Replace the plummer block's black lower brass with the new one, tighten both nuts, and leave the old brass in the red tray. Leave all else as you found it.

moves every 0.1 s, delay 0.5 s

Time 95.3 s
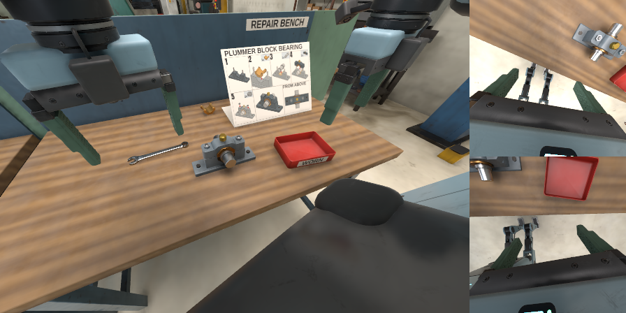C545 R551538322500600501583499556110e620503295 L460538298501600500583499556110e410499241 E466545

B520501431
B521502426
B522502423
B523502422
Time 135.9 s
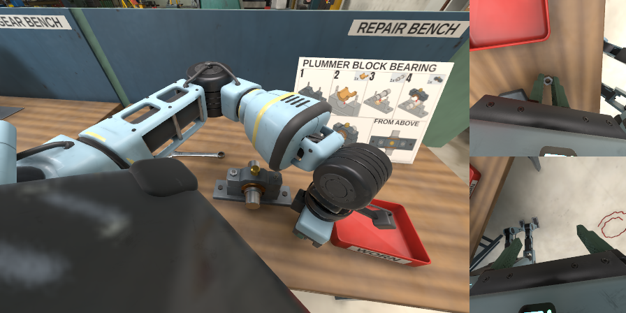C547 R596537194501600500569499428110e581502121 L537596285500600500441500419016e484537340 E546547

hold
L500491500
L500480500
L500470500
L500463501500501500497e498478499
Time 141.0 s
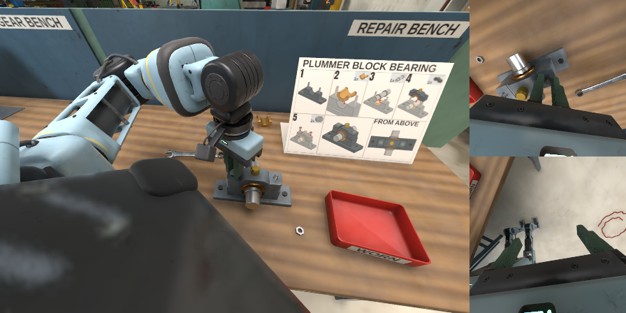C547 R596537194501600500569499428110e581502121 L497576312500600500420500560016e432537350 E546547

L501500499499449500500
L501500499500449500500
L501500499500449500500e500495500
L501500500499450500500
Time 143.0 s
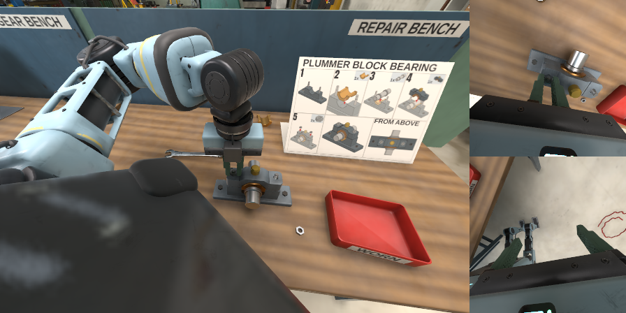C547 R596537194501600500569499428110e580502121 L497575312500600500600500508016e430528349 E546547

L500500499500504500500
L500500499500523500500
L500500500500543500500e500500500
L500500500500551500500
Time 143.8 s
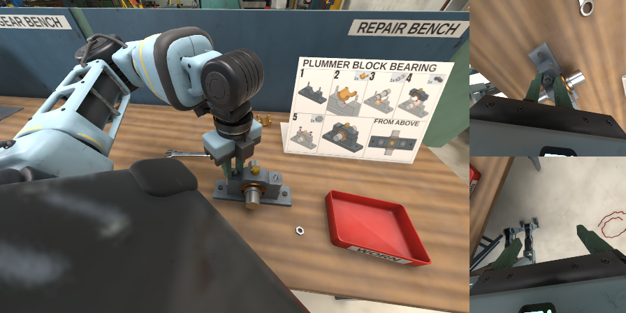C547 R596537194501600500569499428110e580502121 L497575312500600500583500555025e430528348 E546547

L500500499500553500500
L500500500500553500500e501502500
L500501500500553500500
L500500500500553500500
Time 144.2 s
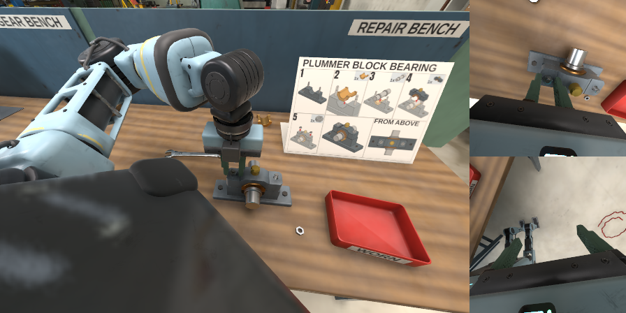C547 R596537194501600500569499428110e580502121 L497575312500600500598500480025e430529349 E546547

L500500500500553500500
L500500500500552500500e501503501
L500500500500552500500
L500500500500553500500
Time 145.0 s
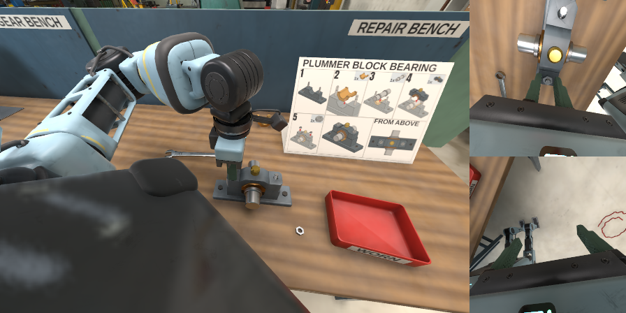C547 R596537194501600500569499428110e580502121 L497575312500600500476500403025e431533349 E546547

L501501499500553500500e501502501
L500501500500553500500
L500500500500553500500
L500501499499553500500
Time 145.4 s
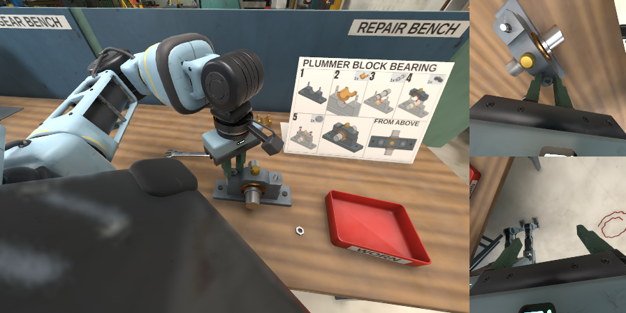C547 R596537194501600500569499428110e580502121 L497575312500600500413500450025e431534349 E546547

L500501499500553500500e501502500
L500501500500553500500
L500500500500549499500
L500500500500530499500
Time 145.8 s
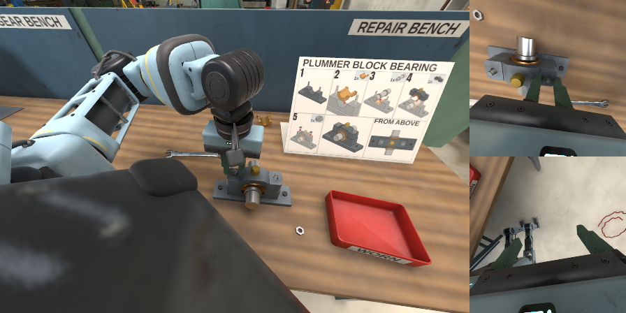C547 R596537194501600500569499428110e580502121 L497575312500600500404500528025e432535349 E546547

L500500501500510500500
hold
L500500500500500500487
hold
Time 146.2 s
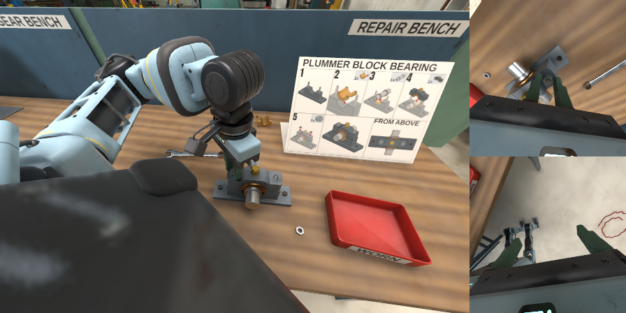C547 R596537194501600500569499428110e580502121 L496575312500600500454500589025e432537350 E546547

hold
hold
hold
L500500500500500500494
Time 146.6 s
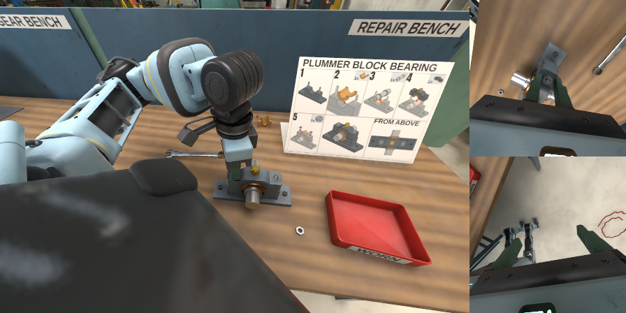C547 R596537194501600500569499428110e580502121 L497575312500600500479500598025e432538350 E546547

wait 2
L500500500500477500500
L500500500500455500500e499493499
L500500500500448500500
L500500500500447500500
L500500499500447500500
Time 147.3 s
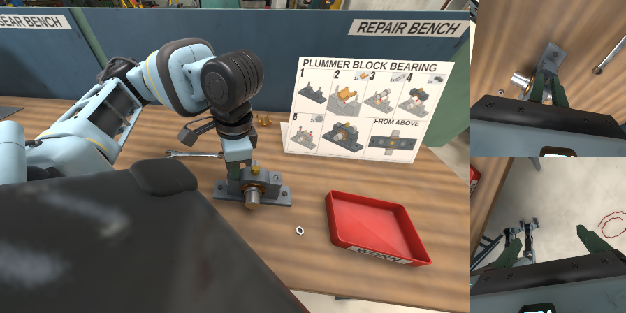C547 R596537194501600500569499428110e580502121 L497575312500600500480500598016e432538350 E546547

L500500499499448500500e499494499
L500500499499448500500
L500500499500447500500
L500500499500447500500
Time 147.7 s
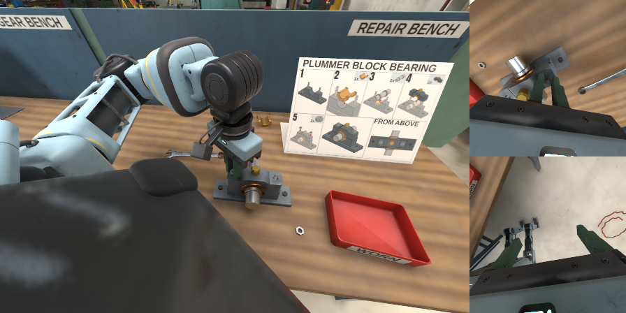C547 R596537194501600500569499428110e581502121 L497576312500600500425500566016e432537350 E546547

L501500499499447500500
L501500499499447500500e498494500
L501500499500447500500
L501500500500447500500
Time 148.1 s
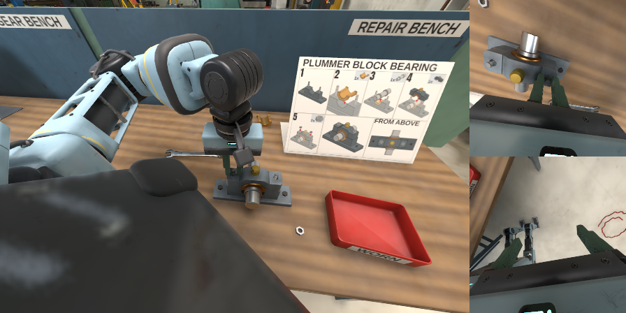C547 R596537194501600500569499428110e580502121 L496575312500600500400500493016e431535349 E546547

L501500500499447500500
L501500500499447500500e500495498
L501500500500447500500
L501500500500447500500
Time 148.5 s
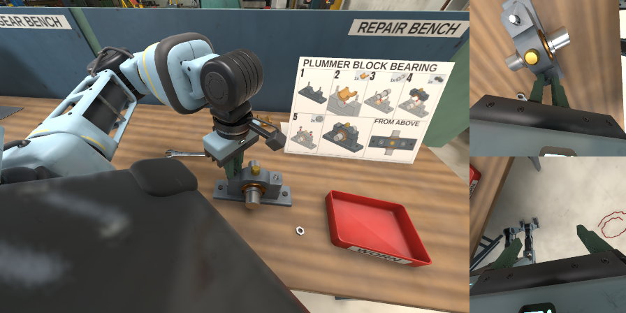C547 R596537194501600500569499428110e581502121 L497575312500600500437500423016e431533349 E546547

L501500500500447500500
L501500500500448500500e499494499
L501500500500447500500
L501500500500447500500
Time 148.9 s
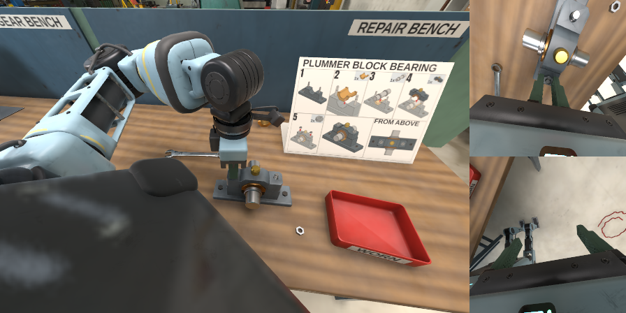C547 R596537194501600500569499428110e581502121 L497575312500600500512500401016e431532349 E546547

L500500500500447500500
L500500501500447500500e497495499
L500500501500447500500
L500500501500447500500
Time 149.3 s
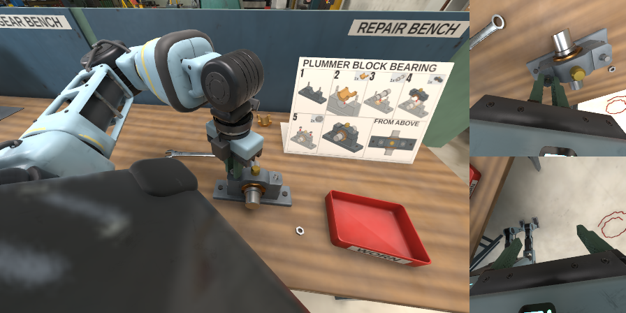C547 R596537194501600500569499428110e581502121 L497575312500600500580500440016e430530349 E546547

L500500501500451500510
L500500500500470500508
L500500500500490500500
L500500500
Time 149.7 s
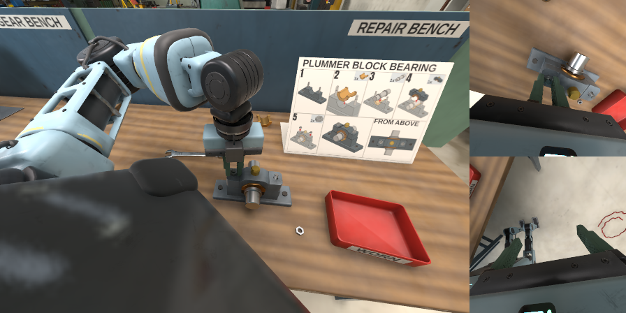C547 R596537194501600500569500428110e581502121 L497575312500600500599500516016e430528349 E546547

L500500500500504500500
L500500500500522500500e501497499
L500500500500542500500
L500500500500551500500
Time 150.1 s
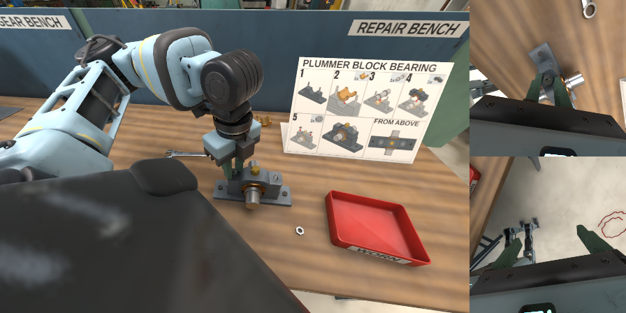C547 R596537194501600500569499428110e581502121 L497575312500600500575500567024e429528348 E546547

L500500500500553500500
L500500500500553500500e501504501
L500500500500553500500
L500500500500553500500
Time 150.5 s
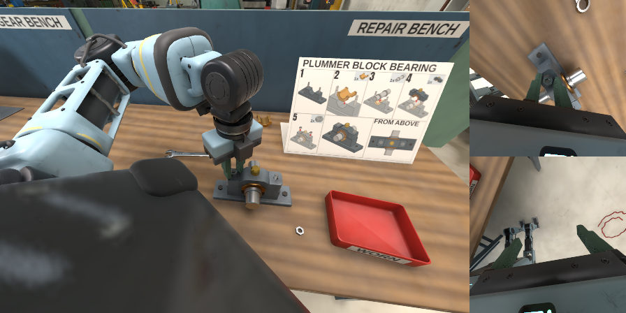C547 R596537194501600500569499428110e581502121 L497575312500600500588500548024e429527348 E546547

L500500500500553500500e500503501
L500501500500553500500
L500500500500553500500
L500500500500553500500e500503501
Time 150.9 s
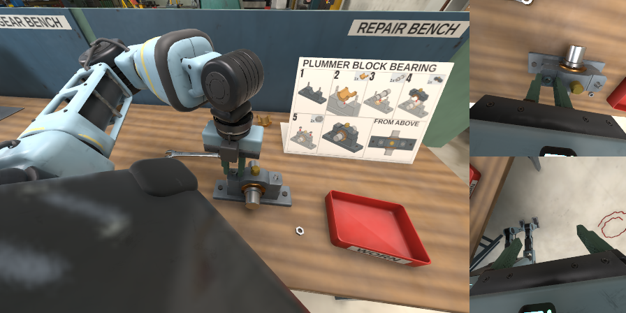C547 R596537194501600500569499428110e581502121 L497575312500600500596500470024e430529349 E546547

L500500500500553500500
L500500500500553499500
L500500500500552499500e500502500
L500500500500553500500
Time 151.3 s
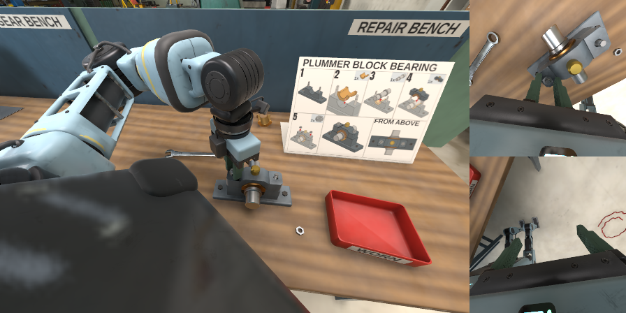C547 R596537194501600500569499428110e580502121 L496575312500600500544500410024e430531349 E546547

L500500500500553500500
L500500500500553500500e502502500
L500500500500553500500
L500500500500553500500
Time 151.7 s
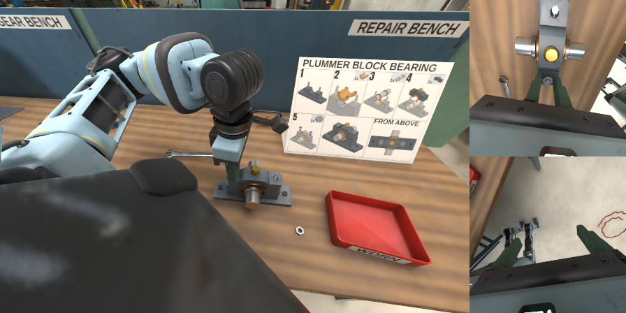C547 R596537194501600500569499428110e580502121 L496575312500600500466500406024e431533349 E546547

L500500500500553500500
L500500500500553500500e502502500
L500500500500553500500
L500500500500552499500
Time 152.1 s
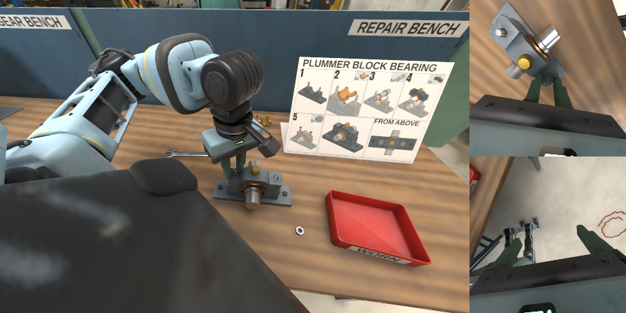C547 R596537194501600500569499428110e580502121 L497575312500600500409500459024e431534349 E546547

L500501500500552499500e499503500
L500500500500553500500
L500500500500549500500
L501500500500531500500
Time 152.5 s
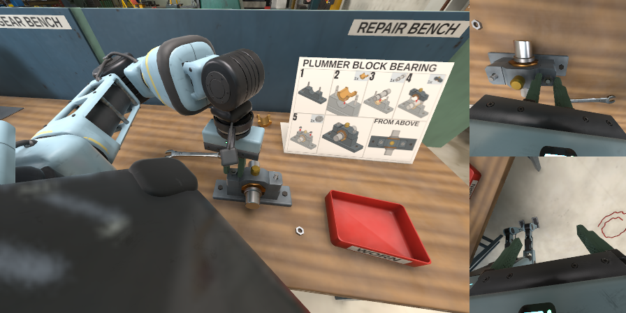C547 R596537194501600500569499428110e580502121 L497575312500600500407500538024e432536350 E546547

L500500500
hold
L500500500500500500488
hold
